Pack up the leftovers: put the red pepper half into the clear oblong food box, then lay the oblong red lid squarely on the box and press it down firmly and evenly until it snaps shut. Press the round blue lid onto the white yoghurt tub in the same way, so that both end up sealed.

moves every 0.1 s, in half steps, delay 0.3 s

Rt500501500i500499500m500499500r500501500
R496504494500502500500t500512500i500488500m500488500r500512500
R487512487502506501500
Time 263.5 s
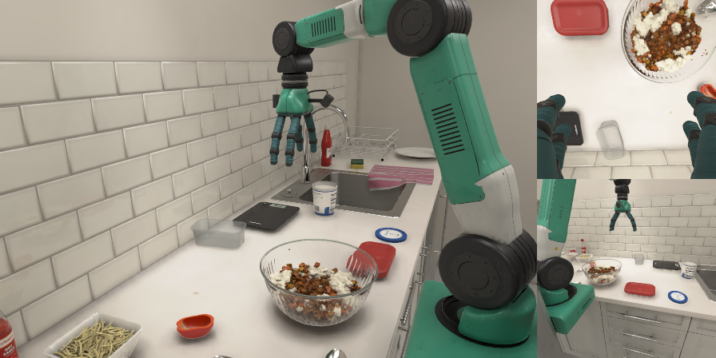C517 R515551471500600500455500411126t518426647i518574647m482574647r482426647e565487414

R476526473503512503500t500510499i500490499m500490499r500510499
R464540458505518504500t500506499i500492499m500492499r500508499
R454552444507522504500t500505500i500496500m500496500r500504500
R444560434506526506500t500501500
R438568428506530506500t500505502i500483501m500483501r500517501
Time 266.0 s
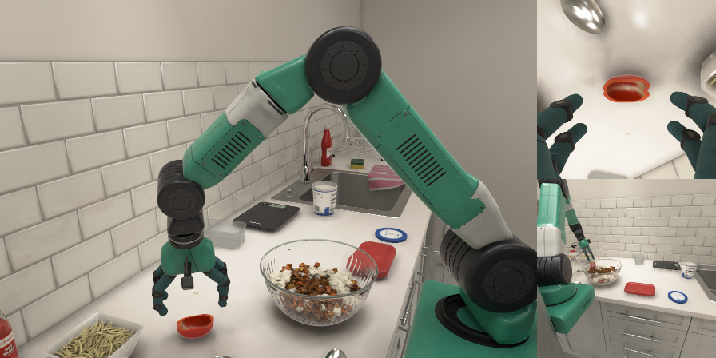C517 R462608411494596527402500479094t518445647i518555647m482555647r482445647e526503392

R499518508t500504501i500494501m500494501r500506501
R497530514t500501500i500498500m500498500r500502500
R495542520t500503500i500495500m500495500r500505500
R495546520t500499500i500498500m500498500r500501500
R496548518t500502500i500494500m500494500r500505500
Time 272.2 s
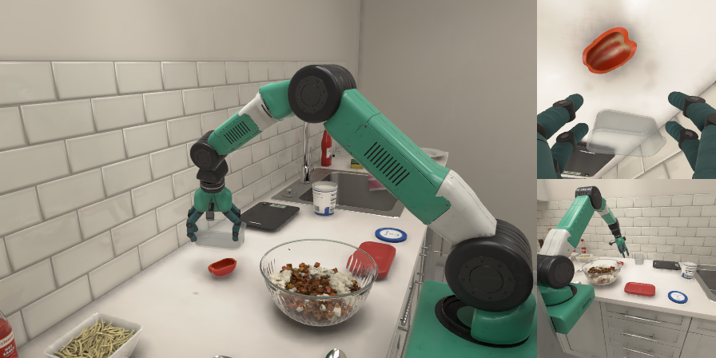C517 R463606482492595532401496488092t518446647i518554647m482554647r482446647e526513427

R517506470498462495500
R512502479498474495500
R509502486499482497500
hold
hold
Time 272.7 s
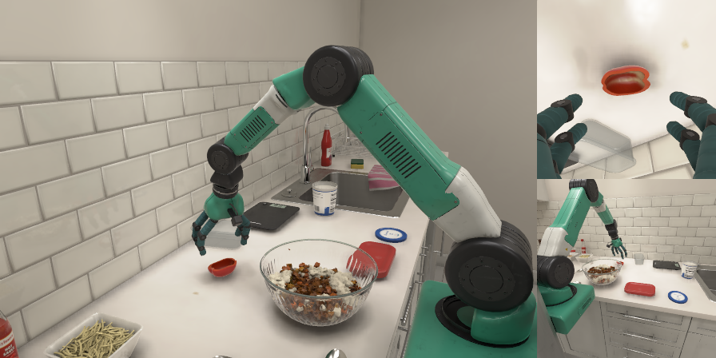C517 R468608472485596525414499449094t518445647i518555647m482554647r482445647e532506423

R500500500498500499500
hold
hold
hold
R499508504t500504500i500498500m500497500r500502500
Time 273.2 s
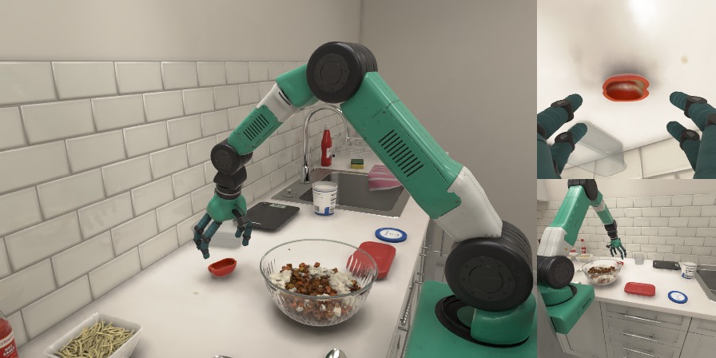C517 R469608470484596523419500442094t518445647i518555647m482554647r482445647e533505423

R496516507t500507500i500495500m500494500r500506500
R492530512500498500500t500503500i500499500m500498500r500501500
R489540515t500503500i500496500m500496500r500504500
R489548515t500498500i500498500
R491548514t500501500i500494500m500494500r500506500
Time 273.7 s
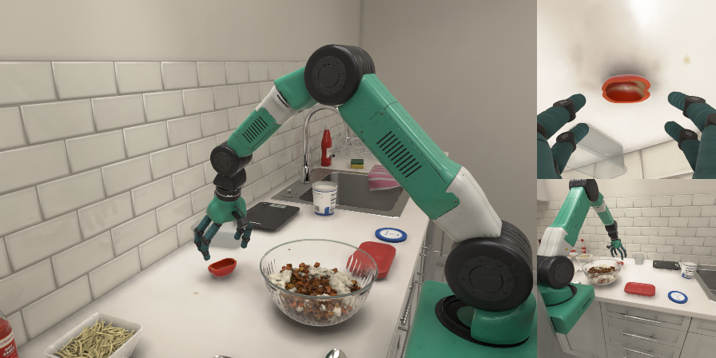C517 R469610471484596522419500442086t518450647i518552647m482551647r482449647e532506424

R494544511500498500500t500499500i500501500m500502500r500499500
R496534507
R497524501
R500514500
R500506500
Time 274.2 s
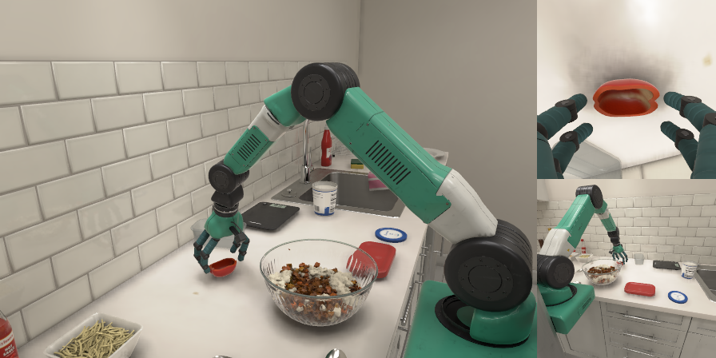C517 R466621474484596522420500441083t518450647i518549647m482548647r482451647e527513428

hold
Rt500506500i500495500m500494500r500505500
Rt500512500i500489500m500488500r500511500
Ri500489500m500488500r500511500
Rt500507500i500488500m500488500r500512500
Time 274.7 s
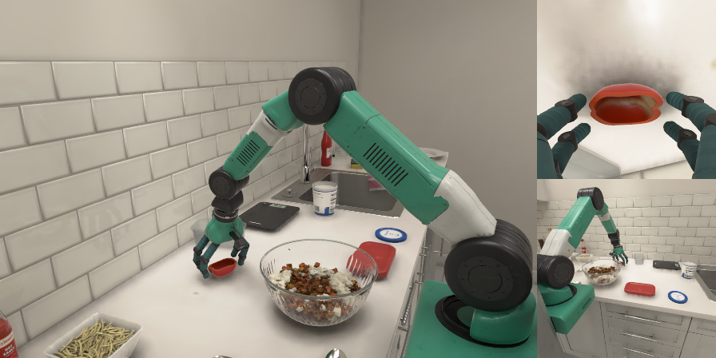C517 R466624475484596522420500440085t518450647i518551647m482551647r482450647e525515429

Rt500506500i500489500m500490500r500511500
Rt500499500i500501500m500495500r500505500
Rt500501500i500499500m500499500
Rt500504499i500494499m500496499r500504499
hold
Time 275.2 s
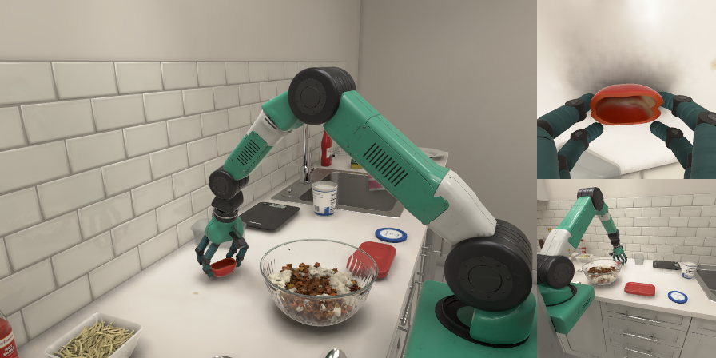C517 R466624475484596522420500440062t518460647i518539647m482534647r482466647e525515429

Rt500505499i500492499m500496499r500504499
hold
hold
R500492500m500499500
R500484500
R499470502502502501500
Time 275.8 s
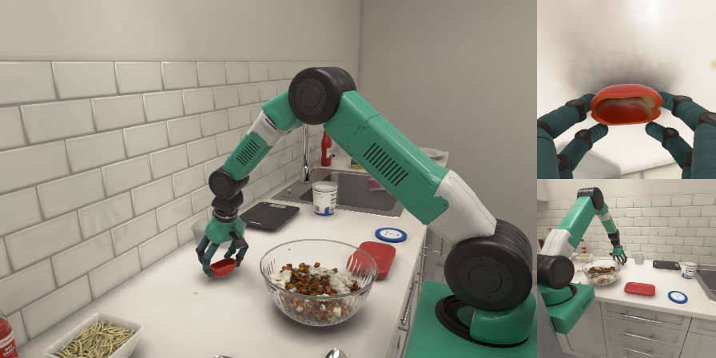C517 R466624475484596522420500440061t518461647i518538647m482529646r482471646e525515429

R499458508502506501500
R496450524501514503500
R495450540501522503500
R491454563502534505500
R487458580502546505500
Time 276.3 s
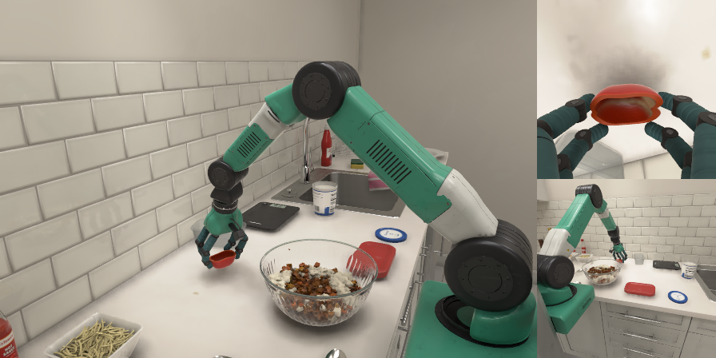C517 R466617476484596523418500443061t518461647i518538647m482528646r482471646e527513428

R485460594504552508500
R483462598504554508500
R485466599506556508500
R484474596506556508500
R485484588506550506500
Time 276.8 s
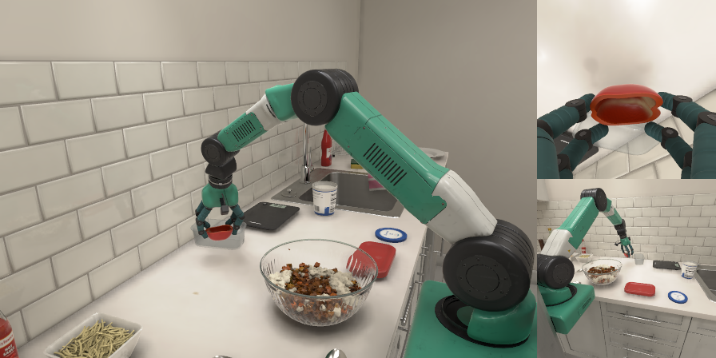C517 R463606495489595530403496475061t518461647i518538647m482528646r482471646e527516433

R486492578504542506500
R489500556502530505500
R494504536503520503500
R497502516504510501500
R498500506
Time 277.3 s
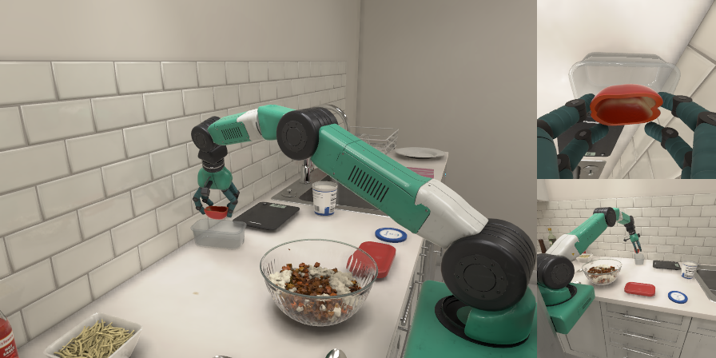C517 R460601517498593536402491518061t518461647i518538647m482528646r482471646e520535445

hold
hold
R500510500
R500522500
R500542500
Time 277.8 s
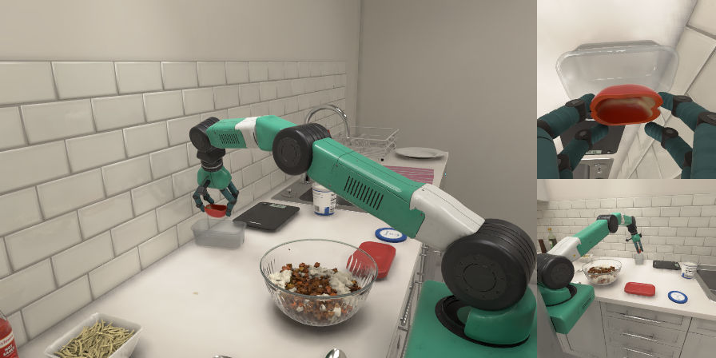C517 R460602520500593537404490524061t518461647i518538647m482528646r482471646e518544448

R500560500
R500566500
R500564500
R500552500
R500540500
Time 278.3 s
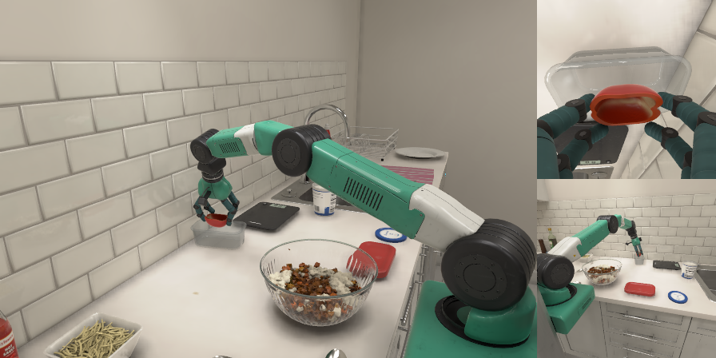C517 R460611520500593537404490524061t518461647i518538647m482528646r482471646e517544448

R500526500
R500516500
R500506500499500502500
R500502500
hold
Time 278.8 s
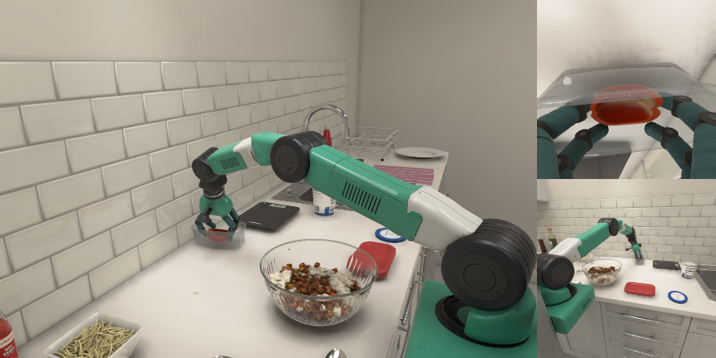C517 R460622520500593537404490524061t518461647i518538647m482528646r482471646e516548449

hold
Rt500503500i500495499
Rt500501500i500498500
Rt500499500i500501500m500501500r500499500
Rt500497500i500503500m500504500r500496500
Rt500495500i500505500m500506500r500494500
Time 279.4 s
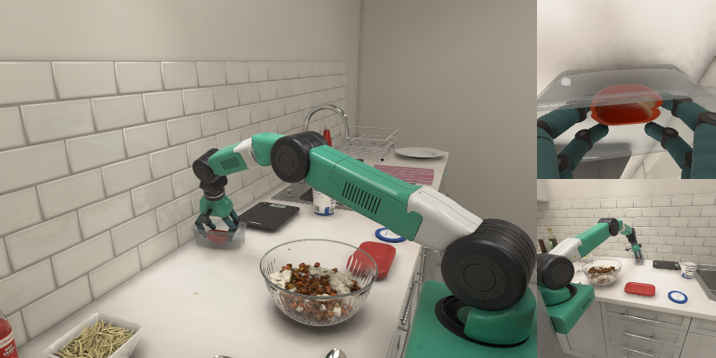C517 R460623520499593537404489524061t518461647i518538647m482528646r482471646e517548449

Rt500488500i500511500m500517501r500484501
Ri500508500m500516501r500485501
Ri500503500
Rt500499500r500494500
hold
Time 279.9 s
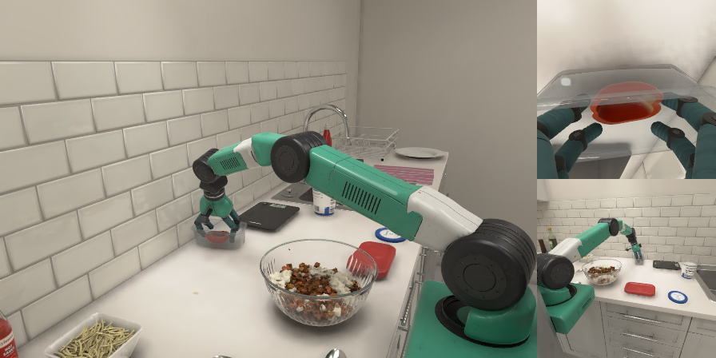C517 R460623520499593537404489524079t518451647i518547647m482540646r482460647e517548449

Rr500497500
Rr500497500
Rt500501499i500500499
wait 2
R500490500
R500478500i500502500m500501500
R500458500t500501500r500500499
R503444499t500503501i500500501r500501500
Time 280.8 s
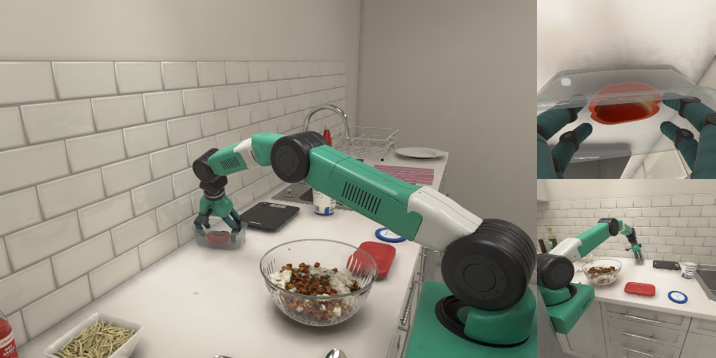C517 R460623520499593537404489524080t518450646i518546646m482547647r482452647e517548449

R512428496498500499500r500502500
R526422492496502501500t500495500i500506500m500507500r500495500
R548434485491502501500t500482500i500518500m500518500r500482500
R567448478489504502500t500483500m500517500
R586466470484504503500t500489500
